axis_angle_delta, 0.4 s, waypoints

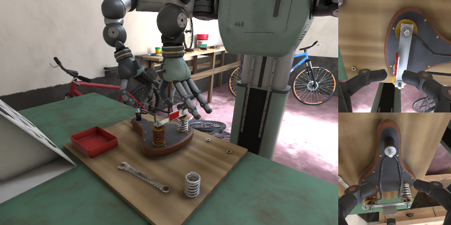R 454 -246 134, -8 41 -91, -100 -5 7, 54, tips 0 -37 133, 23 102 129, 0 35 135, -23 100 131. L 471 -84 150, -1 5 -100, -8 -100 -5, 20, tips 0 20 129, 23 -99 132, 0 -18 131, -23 -102 130. Base. Camera 891 248 368, -70 -59 -40, -65 76 0

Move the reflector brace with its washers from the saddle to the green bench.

right position: 0.0 0.0 0.0; gripper: 5.4; thumb: 0.0 0.0 0.0; index: 0.0 0.0 0.0; middle: 0.0 0.1 0.1; ring: 0.0 0.3 -0.3
left position: 0.0 -0.2 -2.7; gripper: 1.8; thumb: 0.0 -0.2 0.0; index: 0.0 -0.3 -0.3; middle: 0.0 0.2 0.0; ring: 0.0 0.1 0.0
base: 0.0 0.0 0.0
